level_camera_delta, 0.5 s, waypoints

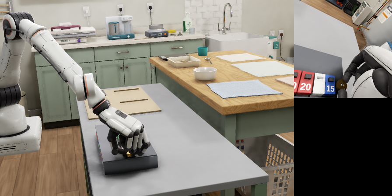R -87 552 1195, 0 100 0, 97 0 -23, 7, tips 23 46 154, 25 85 156, 9 64 89, -14 61 79, -31 59 72. Base. Camera 605, -1 27 96, 100 5 0

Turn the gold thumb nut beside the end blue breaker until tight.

R501499500500477500502t500499500i500501500m500499501r500500500l501500500 B500500500
